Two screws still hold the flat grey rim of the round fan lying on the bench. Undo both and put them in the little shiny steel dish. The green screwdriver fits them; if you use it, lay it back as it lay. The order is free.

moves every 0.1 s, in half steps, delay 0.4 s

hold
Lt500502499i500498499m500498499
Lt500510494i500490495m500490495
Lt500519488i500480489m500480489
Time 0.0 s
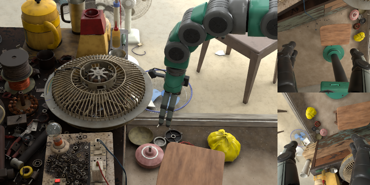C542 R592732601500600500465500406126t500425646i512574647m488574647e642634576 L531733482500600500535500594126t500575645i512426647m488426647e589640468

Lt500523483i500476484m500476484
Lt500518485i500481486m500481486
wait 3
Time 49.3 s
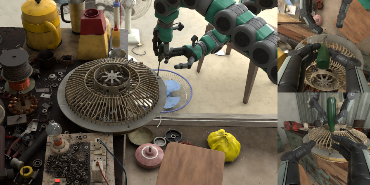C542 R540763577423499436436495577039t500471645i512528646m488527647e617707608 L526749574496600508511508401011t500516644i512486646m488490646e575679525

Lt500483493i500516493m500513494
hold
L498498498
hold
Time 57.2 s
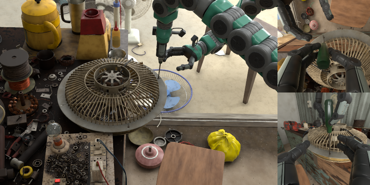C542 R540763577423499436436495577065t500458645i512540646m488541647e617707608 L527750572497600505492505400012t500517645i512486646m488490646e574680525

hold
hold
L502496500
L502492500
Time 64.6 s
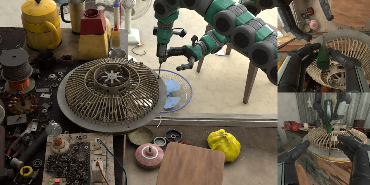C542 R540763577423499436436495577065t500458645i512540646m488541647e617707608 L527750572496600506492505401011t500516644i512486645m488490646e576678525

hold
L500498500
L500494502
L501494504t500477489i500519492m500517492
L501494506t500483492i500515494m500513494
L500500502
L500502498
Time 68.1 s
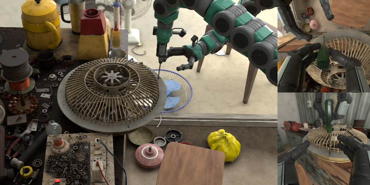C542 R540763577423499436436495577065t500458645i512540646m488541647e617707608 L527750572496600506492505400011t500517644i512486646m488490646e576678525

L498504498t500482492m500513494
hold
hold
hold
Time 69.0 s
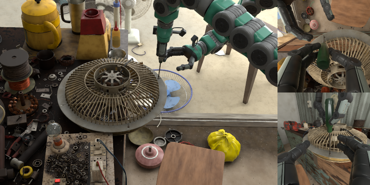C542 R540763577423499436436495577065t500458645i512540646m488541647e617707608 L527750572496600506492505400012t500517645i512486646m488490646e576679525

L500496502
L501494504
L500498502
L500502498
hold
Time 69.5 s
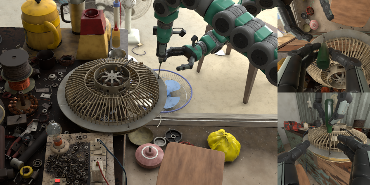C542 R540763577423499436436495577065t500458645i512540646m488541647e617707608 L527750572496600506492505400012t500517645i512486646m488490646e576679525

hold
L498500500
hold
hold
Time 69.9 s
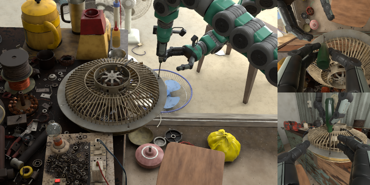C542 R540763577423499436436495577065t500458645i512540646m488541647e617707608 L527750572496600506492505400012t500517645i512486646m488490646e576679525

L500502500
hold
hold
L500502500
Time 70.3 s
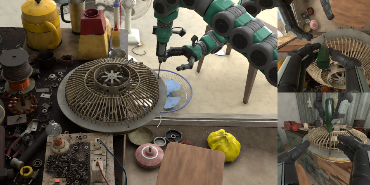C542 R540763577423499436436495577065t500458645i512540646m488541647e617707608 L527750572496600506492505400012t500517645i512486646m488490646e575679525

hold
L500504500
hold
Lt500481491i500516493m500514493
Lt500478490i500518492m500516492
Lt500476488i500520491m500518491
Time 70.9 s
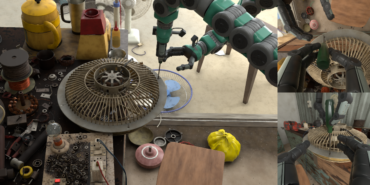C542 R540763577423499436436495577065t500458645i512540646m488541647e617707608 L527750572496600506492505400011t500517644i512486646m488490646e575679525

Lt500475487i500521490m500519490
L500498500
L502492500
Lt500477489i500519492m500517492
L502496502t500483493i500515494m500513495
L500502500
L498504498m500513494
hold
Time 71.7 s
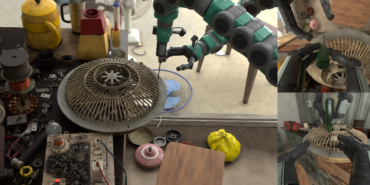C542 R540763577423499436436495577065t500458645i512540646m488541647e617707608 L527749572496600506492505400011t500516644i512486645m488491646e576679525

hold
hold
L500498502
L503496504
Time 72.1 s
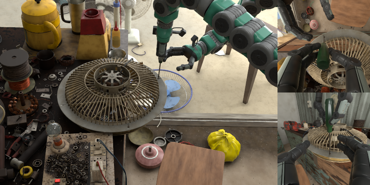C542 R540763577423499436436495577065t500458645i512540646m488541647e617707608 L527750572496600506492505400012t500517645i512486646m488490646e575679525

L500498502
L498502498
hold
hold
hold
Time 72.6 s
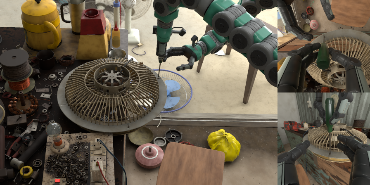C542 R540763577423499436436495577065t500458645i512540646m488541647e617707608 L527749572496600506492505400012t500517645i512486646m488490646e575679526

L502498502
L504496501
L504498499
L500504498
L498504498
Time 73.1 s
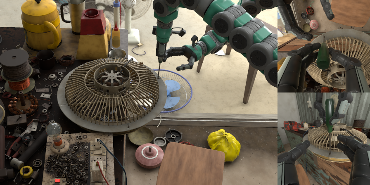C542 R540763577423499436436495577065t500458645i512540646m488541647e617707608 L527750572496600506492505400012t500517645i512486646m488490646e575679526

hold
hold
hold
hold
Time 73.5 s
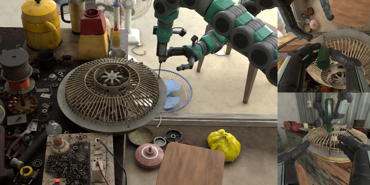C542 R540763577423499436436495577065t500458645i512540646m488541647e617707608 L527750572497600506492505400012t500517645i512486646m488490646e576679525

L500502500
hold
L500504500
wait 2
Lt500479491i500517493m500515493
Lt500477489i500519492m500517492
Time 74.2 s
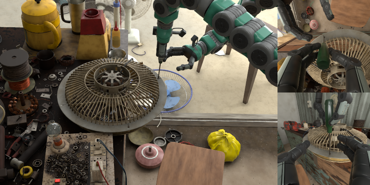C542 R540763577423499436436495577065t500458645i512540646m488541647e617707608 L527750572496600506492505400012t500517645i512486646m488490646e576679525

L500500500t500474487i500521491m500519491
L500498500t500475487i500521490
L500494500t500476488i500520491m500518491
L502492502t500482492i500515494m500513494
L503496504t500483492
L500502500
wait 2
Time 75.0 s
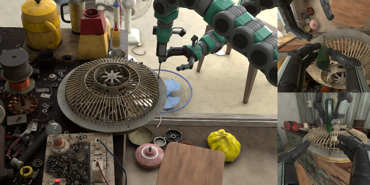C542 R540763577423499436436495577065t500458645i512540646m488541647e617707608 L527749572496600506492505400011t500516644i512486646m488490646e576679525

L500500500
hold
hold
L502498502
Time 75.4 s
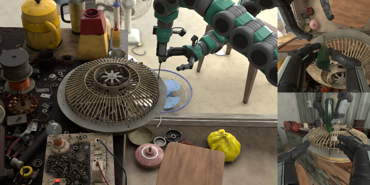C542 R540763577423499436436495577065t500458645i512540646m488541647e617707608 L527750572496600506492505400012t500517644i512486646m488490646e576679525

L503496504
L500500502
L498504498
hold
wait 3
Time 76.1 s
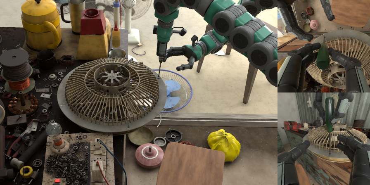C542 R540763577423499436436495577065t500458645i512540646m488541647e617707608 L527750572496600506492505400012t500517644i512486646m488490646e576679526

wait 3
L500502500
hold
hold
L500502500
L500504500
hold
Lt500481491i500516493m500514493
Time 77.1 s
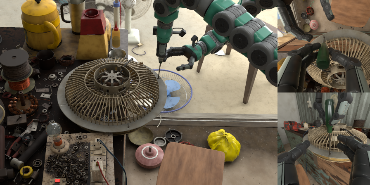C542 R540763577423499436436495577065t500458645i512540646m488541647e617707608 L527750572496600506492505400011t500516644i512486646m488490646e576679525

Lt500479490i500518492m500516492
Lt500476488i500520491m500518491
Lt500475487i500521490m500519490
L500498500
L500494500
L500494502t500477489i500519491m500517492
L502496502t500483493i500515494m500513495
L500500500
L498502498m500513494
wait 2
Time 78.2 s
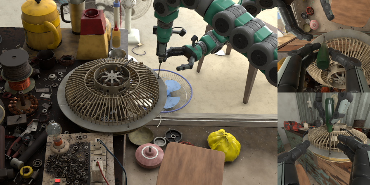C542 R540763577423499436436495577065t500458645i512540646m488541647e617707608 L527750572496600506492505400011t500516644i512486646m488490646e576679526

hold
L500502498
hold
hold
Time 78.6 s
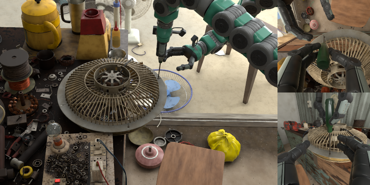C542 R540763577423499436436495577065t500458645i512540646m488541647e617707608 L527750572496600506492505400012t500517645i512486646m488490646e575679525

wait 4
L500502500
hold
L500504500
hold
Lt500481491i500516493m500514493
Lt500478489i500518492m500516492
Lt500476488i500520491m500518491
Lt500475487i500521490m500519491
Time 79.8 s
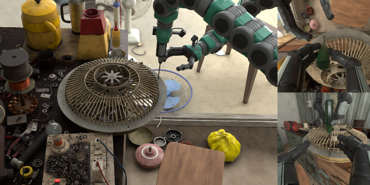C542 R540763577423499436436495577065t500458645i512540646m488541647e617707608 L527750572496600506492505400011t500516644i512486645m488491646e575679525

hold
hold
L500502502
hold
hold
hold
hold
L500502502
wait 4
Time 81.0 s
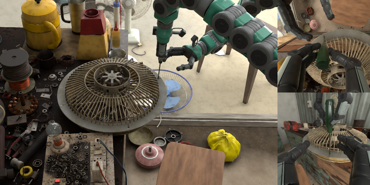C542 R540763577423499436436495577065t500458645i512540646m488541647e617707608 L527750572496600506492505400011t500516644i512486645m488490646e575679526

L500502502
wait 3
L500500502
hold
Lt500478489i500519491m500517491
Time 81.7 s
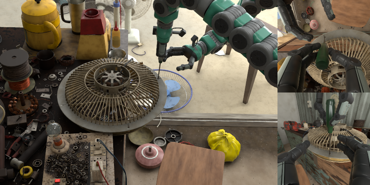C542 R540763577423499436436495577065t500458645i512540646m488541647e617707608 L527750573496600505492505400011t500516644i512486646m488490646e575680526

Lt500483493i500515494m500513494
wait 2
L500500498
L499502496
L499502496
L499502496
hold
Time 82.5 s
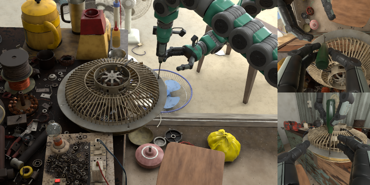C542 R540763577423499436436495577065t500458645i512540646m488541647e617707608 L527750573496600505492505400012t500517644i512485646m488490646e575680526

hold
hold
hold
L500502500500478500500
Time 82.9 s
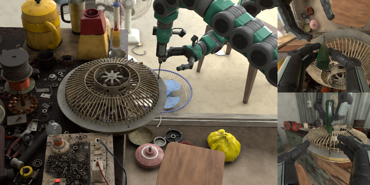C542 R540763577423499436436495577065t500458645i512540646m488541647e617707608 L527751572496600506491505400012t500517645i512486646m488490646e575679525

L500502498500452498500t500480491i500517493m500515493
L500502498502422498500t500477489i500519491m500517492
L500502498504398497500t500475487i500521490m500519490
L504502499506386497500
L502502498506384497500
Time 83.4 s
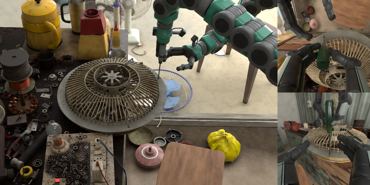C542 R540763577423499436436495577065t500458645i512540646m488541647e617707608 L527751572496600505513505401012t500517645i512486646m488490646e576679526

L502500500504384497500m500519491
L502500500503384495500
L502500500504384497500
L502502502504382497500
